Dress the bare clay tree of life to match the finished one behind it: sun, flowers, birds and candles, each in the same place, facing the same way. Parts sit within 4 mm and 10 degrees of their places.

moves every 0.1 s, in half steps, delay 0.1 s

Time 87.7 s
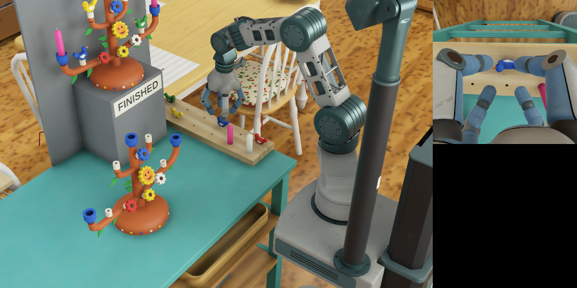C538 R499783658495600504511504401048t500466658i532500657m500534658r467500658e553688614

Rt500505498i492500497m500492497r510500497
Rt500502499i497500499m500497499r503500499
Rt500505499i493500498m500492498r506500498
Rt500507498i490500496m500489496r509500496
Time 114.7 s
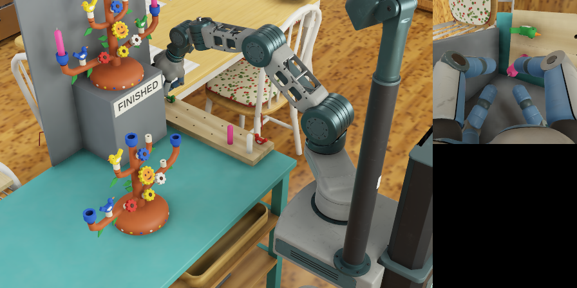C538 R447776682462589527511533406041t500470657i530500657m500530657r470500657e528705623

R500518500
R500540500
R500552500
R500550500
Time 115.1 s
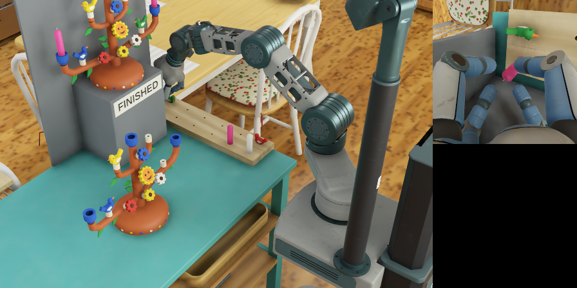C538 R447783682462589527511533406041t500470657i530500657m500530657r470500657e527707623

R501538498
R500526500
R500512500
hold
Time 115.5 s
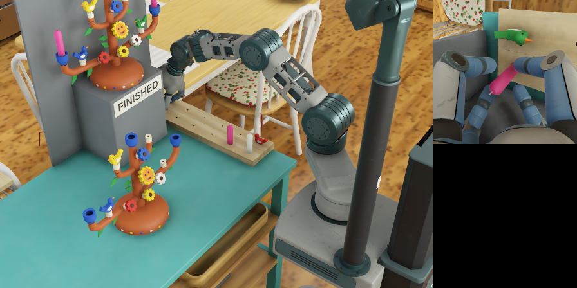C538 R447789682462589527511533406041t500470657i530500657m500530657r470500657e526709624

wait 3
Rt500505500i495500500m500495500r505500500
hold
Rt500505500i495500500r505500500
Rt500505500i495500500m500495500r505500500
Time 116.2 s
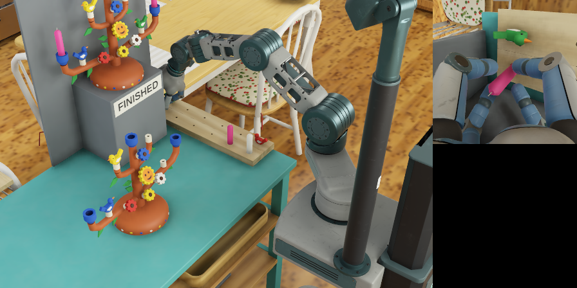C538 R447789682462589527511533406032t500475657i526500657m500526657r474500658e527709624

Rt500505500i495500500m500495500r505500500
Rt500505500i495500500r505500500
Rt500505500i495500500m500495500r505500500
Rt500505500i495500500m500495500r505500500
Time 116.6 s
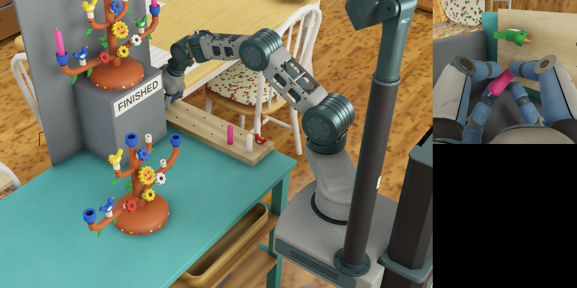C538 R447789682462589527511533406021t500481657i521500657m500521657r480500658e527709624

Rt500505500i495500500m500495500r505500500
Rt500501500i495500500m500499500r505500500
Rt500502498i497500498m500497498r504500498
Rt500506496i492500495m500491495r509500495
Rt500510495i486500492m500485493r514500492
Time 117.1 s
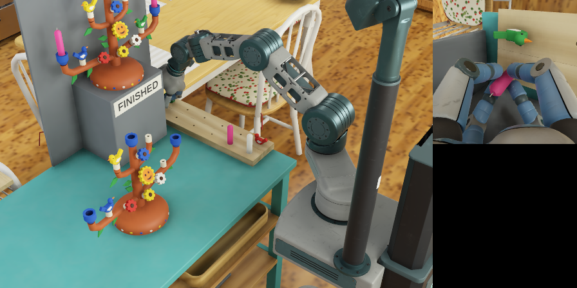C538 R447789682462589527511533406017t500483657i518500658m500519658r483500658e527709624

Rt500510495i485500492m500484492r515500492
R500490500t500509496
R500476500
R500462500
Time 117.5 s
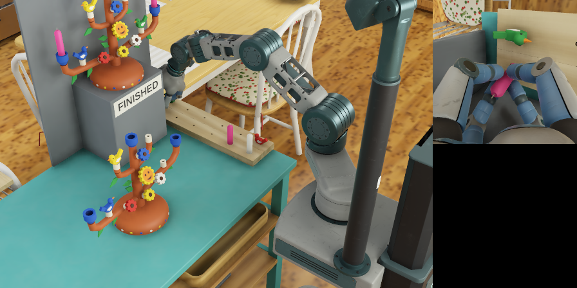C538 R447788682462589527511533406014t500484657i517500657m500518657r484500657e527708624

R500456500
R508442496
R518422488
R532408478
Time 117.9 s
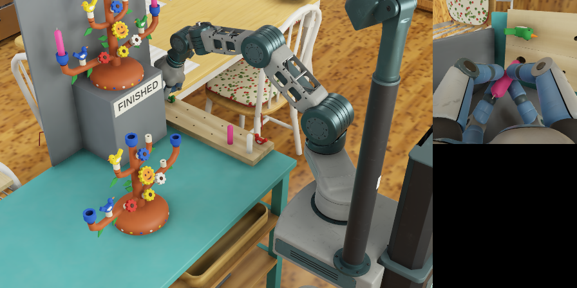C538 R448777682462588527511533406014t500485657i517500657m500518657r484500657e530702621

R542406471500500500500
R549408464
R552412456
R552418446
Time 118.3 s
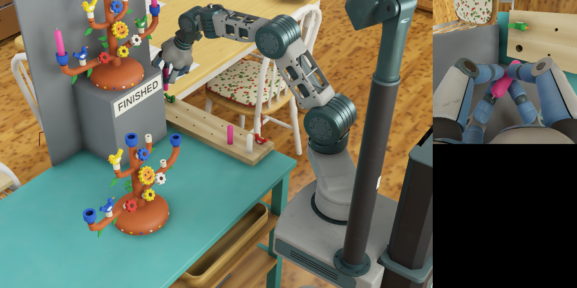C538 R457757675461588528510534406014t500485657i517500657m500518657r484500657e542691614

R551424440
R551428433
R547432425498500499500
R540436418
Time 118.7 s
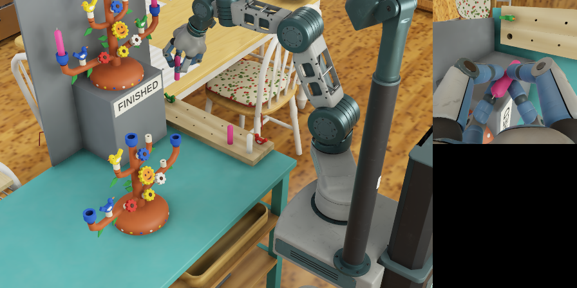C538 R467741662461588528510534406014t500485656i517500657m500518657r484500657e555682604

R533440413
R528444407496496495500
R521448403493494493500
R510454400491492492500
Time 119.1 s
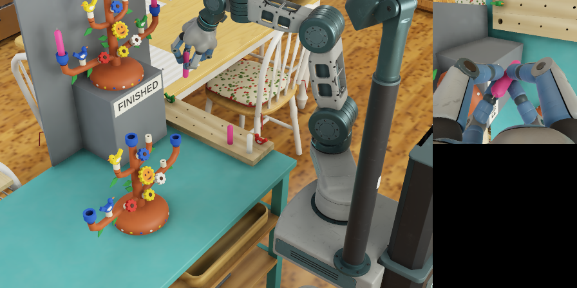C538 R474728643462589526512533406014t500485656i517500657m500518657r484500657e564678595

R501458396491490489500
R493462398489490488500
R485468402490490486500
R483476413490492486500
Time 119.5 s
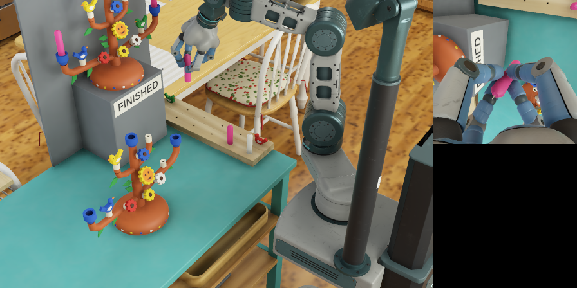C538 R475719622466592518520525405014t500485656i517500657m500518657r484500657e560678589

R483484430492492490500
R485494448493494493500e438500450
R488496460495496494500e441500437
R485498458496496492500
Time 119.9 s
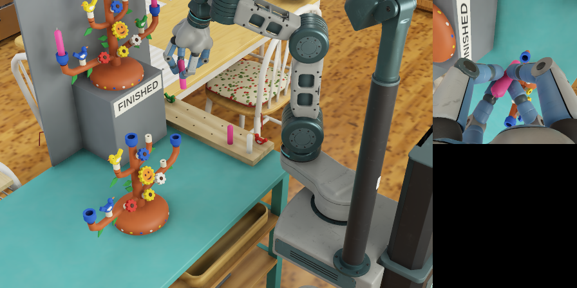C538 R472715608471595510526519405014t500485656i517500657m500518657r484500657e548678579

R481496446496494492500
R475494427492492490500e469500432
R465492410491488489500e469500454
R456492402491488492500
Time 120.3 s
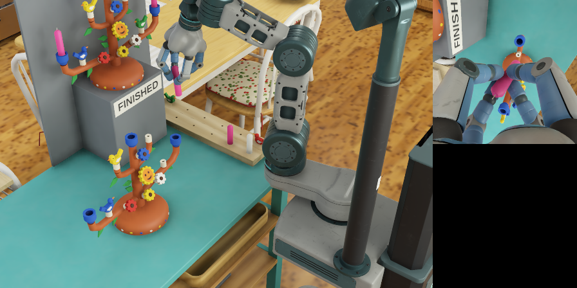C538 R467713595476597504532512406014t500485656i517500657m500518657r484500657e540678564

R453492399492488494500
R449494402493486495500
R445498404496486499500
R442504404498488503500
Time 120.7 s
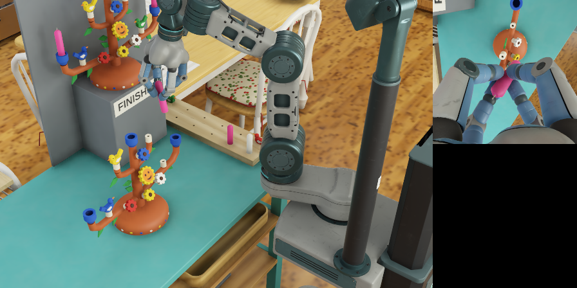C538 R457712574481598498542506409014t500485656i517500657m500518657r484500657e531678559

R441506406500488507500
R440510407503488509500e464504458
R438516411505488511500
R435522411508490510500
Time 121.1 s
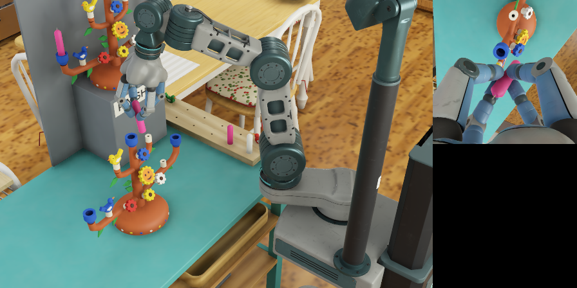C538 R444714554477597497549509413014t500485656i517500657m500518657r484500657e524679551

R434526416508490510500
R436534417508490513500
R436544424508492513500
R438556431508492510500
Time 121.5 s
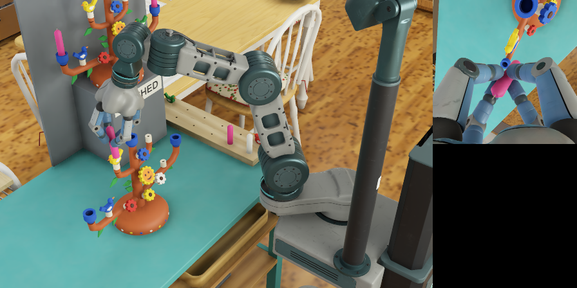C538 R430721536470595500554517418014t500485656i517500657m500518657r484500657e517681538

R443568439508492510500
R454580451506492509500t500507497i485501492m501484492r514501492
R467582467505494506500i485501492m501484492r514501492
R481570482502496504500i485501492m501485492r514501493
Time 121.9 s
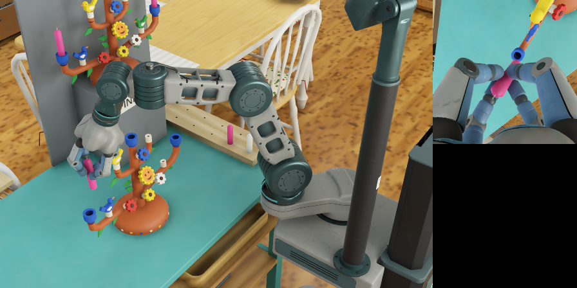C538 R419737524465594503558525422014t500485657i517500657m500517657r484500657e512683534

R492550494501496503500i485501492m501485492r514501493
R499524504i485501492m501485492r514501493
Ri485501492m501485492r514501493
R500500500i485501492m501485492r514501493
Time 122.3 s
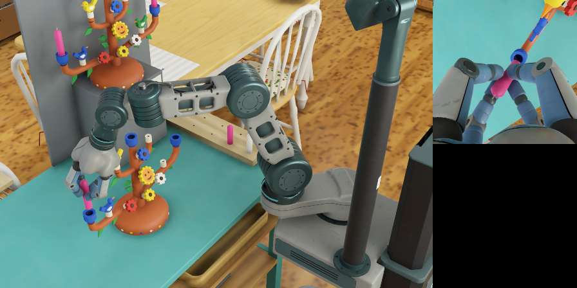C538 R417745522464593503559526423014t500484657i517500657m500517657r484500657e511683535

Ri485501492m501485492r514501493
R499502502i485501492m501485492r514501493
R499514504497500501500i485501492m502485492r514501493
R498524506i485501492m502485492r514501493
